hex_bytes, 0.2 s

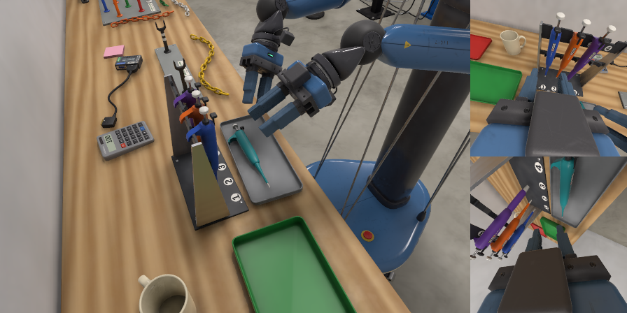R 10 457 595, -24 65 -72, 72 61 32, 33. L 19 386 441, -83 45 -33, -37 0 93, 42. Base. Camera 607, -6 74 67, 100 8 0

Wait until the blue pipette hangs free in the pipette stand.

done
